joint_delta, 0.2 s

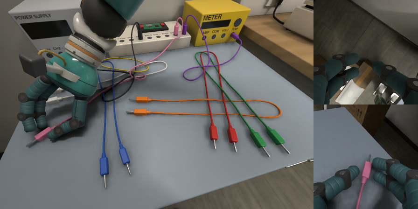R joints 97 13 -123 69 12 44 123, 341 157 20, -47 66 -59, 60 73 34, 18, tips 0 -18 145, 12 18 146, -12 18 147. L joints 111 88 -104 108 -92 83 -18, 449 424 239, 13 31 -94, 53 -82 -20, 18, tips 0 18 146, 12 -18 147, -12 -17 147. Torso joints 486. Base. Head -15 52. Camera 180 -19 235, 59 -15 -79, -25 -97 0

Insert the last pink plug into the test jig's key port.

R498498500497499500499491t500504500i500495500m500495500 L500500500500500500500499t500500500i500499500m500500500 E501500
